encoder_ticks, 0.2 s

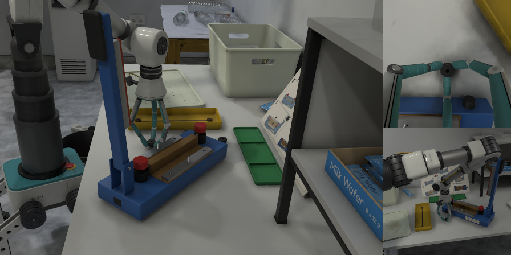R joints 65 109 -107 132 63 -53 37, 234 -525 718, 0 -1 -100, 100 -9 0, 19, tips 0 -15 199, 14 8 200, -14 8 200. Torso joints 315. Base. Camera -184 -1440 1282, 46 76 -45, 87 -50 4
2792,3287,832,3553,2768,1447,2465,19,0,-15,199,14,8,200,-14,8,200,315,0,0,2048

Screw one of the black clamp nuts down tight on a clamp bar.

2783,3325,892,3576,2822,1414,2292,4,0,-5,196,0,0,194,0,0,194,315,0,0,2048
